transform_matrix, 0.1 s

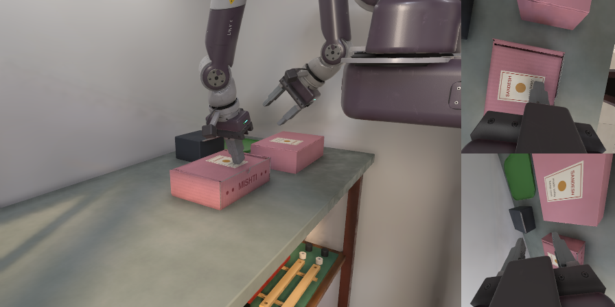R 402 -155 171, 72 -2 -70, -70 1 -72, 56. L 415 14 80, -1 -37 -93, -100 2 1, 0. Base. Camera -18 678 318, 54 -79 -28, -83 -56 -1
right matrix: -0.020 -0.695 0.718 0.402 -1.000 0.012 -0.016 -0.155 0.003 -0.719 -0.695 0.171; gripper: 0.056
left matrix: -0.021 -1.000 -0.014 0.415 -0.927 0.025 -0.375 0.014 0.375 0.006 -0.927 0.080; gripper: 0.000
base: 0.000 0.000 0.000

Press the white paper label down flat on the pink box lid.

left matrix: -0.020 -1.000 -0.015 0.415 -0.927 0.024 -0.375 0.014 0.375 0.006 -0.927 0.079
